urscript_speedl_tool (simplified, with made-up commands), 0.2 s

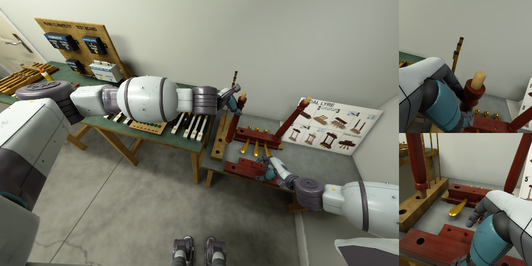R 317 692 266, -43 88 19, 30 -6 95, 47, tips 22 12 153, 22 104 155, 9 54 93. L 177 431 452, 70 71 1, 7 -5 -100, 9, tips 21 -38 153, 23 -80 154, 9 -55 79. Base. Camera 789, 0 81 59, 100 0 0

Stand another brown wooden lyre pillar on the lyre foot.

right: speedl(in_tool([0.000, 0.000, 0.000, 0.00, 0.00, 0.00]), a=5)
right: rq_move(154)
right: set_thumb([0.000, 0.000, 0.000])
right: set_index([0.000, 0.000, 0.000])
right: set_middle([0.000, 0.000, 0.000])
left: speedl(in_tool([0.164, -0.117, 0.108, 0.40, 0.00, -0.34]), a=5)
left: rq_move(255)
left: set_thumb([0.000, 0.000, 0.000])
left: set_index([0.000, 0.000, 0.000])
left: set_middle([0.000, 0.000, 0.000])
set_base([0.000, 0.000, 0.00])
